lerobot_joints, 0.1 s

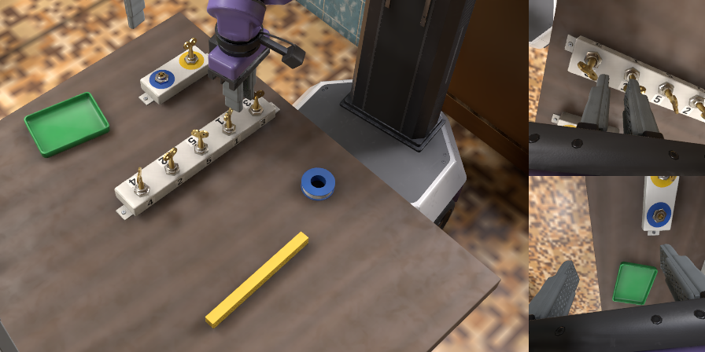R joints 133 39 42 94 97 87 -169, 536 -240 962, 0 0 -100, 0 100 0, 94. L joints 129 -3 38 84 -15 -64 -20, 511 4 891, 0 0 -100, 100 7 0, 20. Torso joints 692. Camera 1148 534 1870, -46 -34 -82, -62 78 2
{"right_j1.pos": 132.8, "right_j2.pos": 38.8, "right_j3.pos": 42.4, "right_j4.pos": 94.1, "right_j5.pos": 96.9, "right_j6.pos": 86.8, "right_j7.pos": -168.8, "right_grip.pos": 100, "left_j1.pos": 129.1, "left_j2.pos": -3.5, "left_j3.pos": 37.9, "left_j4.pos": 84.5, "left_j5.pos": -15.4, "left_j6.pos": -64.4, "left_j7.pos": -19.8, "left_grip.pos": 21, "t1.pos": 692.3}

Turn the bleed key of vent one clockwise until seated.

{"right_j1.pos": 132.8, "right_j2.pos": 38.8, "right_j3.pos": 42.4, "right_j4.pos": 94.1, "right_j5.pos": 96.9, "right_j6.pos": 86.9, "right_j7.pos": -168.9, "right_grip.pos": 100, "left_j1.pos": 130.9, "left_j2.pos": -9.5, "left_j3.pos": 31.5, "left_j4.pos": 80.4, "left_j5.pos": -4.6, "left_j6.pos": -63.5, "left_j7.pos": 5.4, "left_grip.pos": 21, "t1.pos": 691.4}
